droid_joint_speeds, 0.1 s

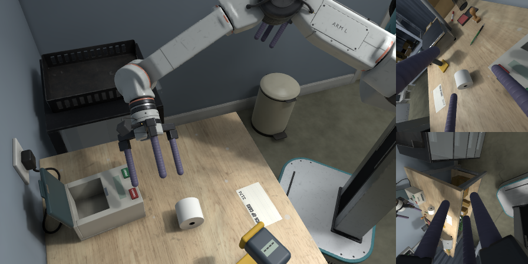R joints 114 41 78 129 76 61 -117, 474 43 1079, 24 49 -84, 25 -87 -43, 49. L joints 112 -3 -45 69 11 -87 -69, 543 638 1033, -60 63 -50, 80 43 -42, 116. Torso joints 753. Camera 312 997 1694, 24 -60 -76, -91 -42 5

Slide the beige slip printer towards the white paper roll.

[0.00, 0.00, 0.00, 0.00, 0.00, 0.00, 0.00, 0.58, 0.07, 0.48, 0.19, -0.60, 0.34, -0.21, -0.10, 0.00, 0.001]
